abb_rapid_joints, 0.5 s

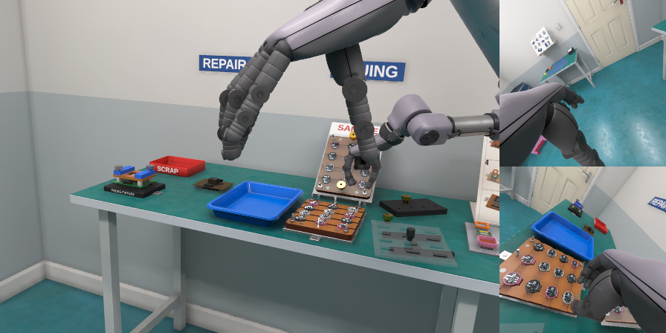R joints -23 35 112 2 -61 55, 370 -467 109, 0 0 -100, 83 -55 0, 30, tips 15 25 124, 22 69 125, 5 69 125, -11 40 66, -27 37 59. L joints 34 -2 107 -2 -103 -1, 579 258 347, 0 0 -100, -100 0 0, 96, tips 15 12 123, 26 -105 124, 5 -106 125, -16 -106 122, -40 -102 103. Torso joints 552. Base. Camera 603 625 421, 6 -97 -25, -100 -7 4
T_ROB_R: MoveAbsJ [-22.8,34.7,112.0,2.2,-61.2,54.5], vmax, fine, tool0;
T_ROB_R: g_MoveTo 29.6;
T_ROB_R: Set_thumb [15.2,24.6,124.3];
T_ROB_R: Set_index [22.5,69.4,125.2];
T_ROB_R: Set_middle [5.0,68.9,125.0];
T_ROB_R: Set_ring [-11.3,40.2,65.6];
T_ROB_R: Set_little [-27.0,37.3,59.4];
T_ROB_L: MoveAbsJ [33.5,-2.4,106.8,-2.4,-103.3,-0.7], vmax, fine, tool0;
T_ROB_L: g_MoveTo 96.0;
T_ROB_L: Set_thumb [15.0,12.0,123.1];
T_ROB_L: Set_index [25.9,-105.4,124.4];
T_ROB_L: Set_middle [5.0,-106.2,125.3];
T_ROB_L: Set_ring [-16.1,-106.3,121.7];
T_ROB_L: Set_little [-39.7,-102.0,103.2];
Set_torso [552.2];
Set_base [0.0,0.0,0.0];

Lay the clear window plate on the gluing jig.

T_ROB_R: MoveAbsJ [-29.2,29.3,117.7,-1.6,-56.9,48.7], vmax, fine, tool0;
T_ROB_R: g_MoveTo 29.5;
T_ROB_R: Set_thumb [15.1,24.7,124.3];
T_ROB_R: Set_index [22.4,70.0,125.4];
T_ROB_R: Set_ring [-11.4,40.3,65.7];
T_ROB_R: Set_little [-27.2,38.1,58.9];
Set_base [-0.3,0.0,0.0];
